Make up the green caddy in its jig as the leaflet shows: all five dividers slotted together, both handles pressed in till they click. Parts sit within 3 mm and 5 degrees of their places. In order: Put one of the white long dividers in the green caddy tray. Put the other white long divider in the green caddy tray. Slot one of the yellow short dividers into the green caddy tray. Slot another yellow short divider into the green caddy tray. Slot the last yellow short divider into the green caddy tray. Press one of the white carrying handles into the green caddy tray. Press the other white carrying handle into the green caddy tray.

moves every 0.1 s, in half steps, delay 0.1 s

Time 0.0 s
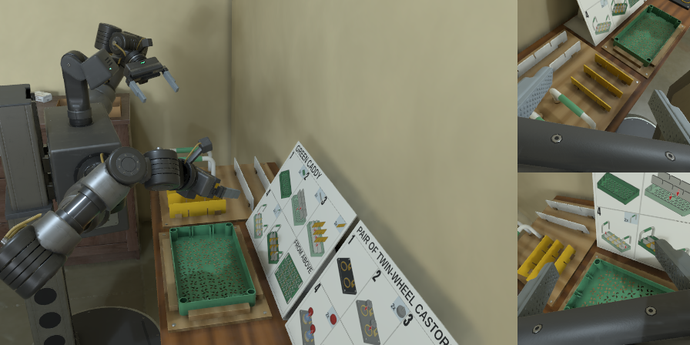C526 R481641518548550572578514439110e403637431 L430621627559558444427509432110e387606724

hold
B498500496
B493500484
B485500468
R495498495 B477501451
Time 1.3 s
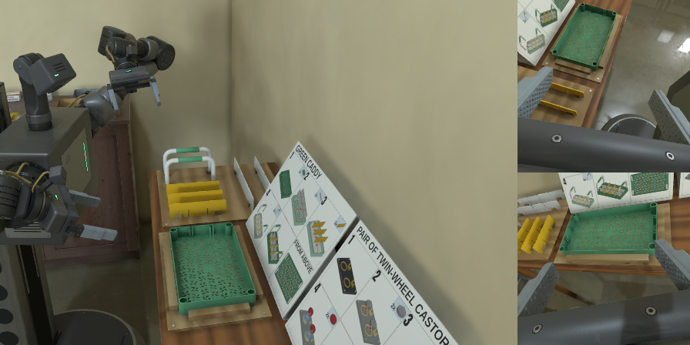C526 R420641472573549547547514413110e313637424 L417621593532558425406509467110e417606699

R505500503 B489501478
hold
R508502502
L504502503
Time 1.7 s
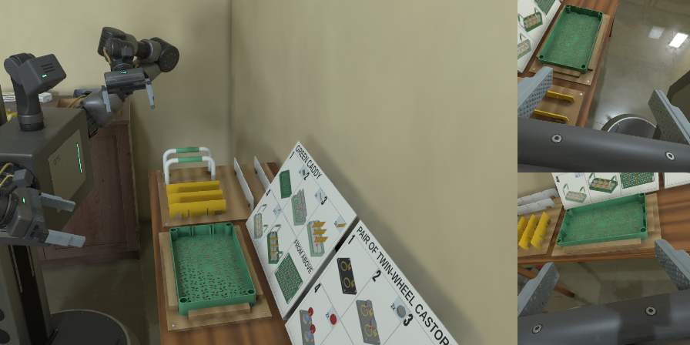C526 R414641469575549544543514411110e305637425 L415621590529558424405509471110e419606696

L500500502
hold
hold
hold
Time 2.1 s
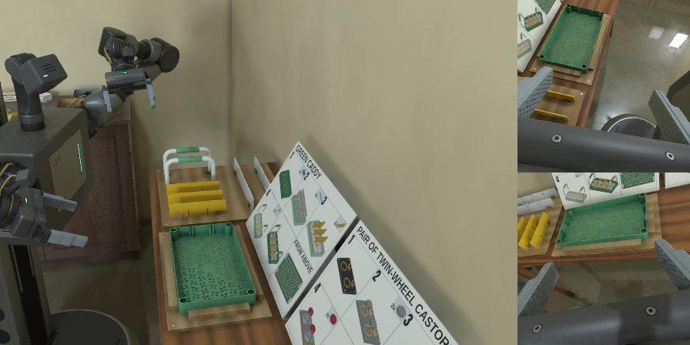C526 R414641469575549544543514411110e305637425 L415621590529558424405509471110e419606696

hold
hold
R511506494498500502500 L511508504502500500460 B500500500
R526516485495502503500 L527520509502500502460
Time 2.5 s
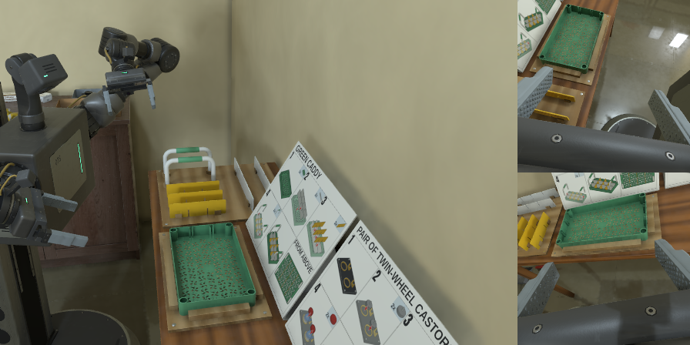C526 R415641469575550544543513411110e306637425 L416622591529558424405509471100e419606696

R551530471493502505500 L552538517504500503460
R567540462492504509500 L571552522505502503460
R580546455490504508500 L582560529507502504460
R585552452488506510500 L588564530507502506465
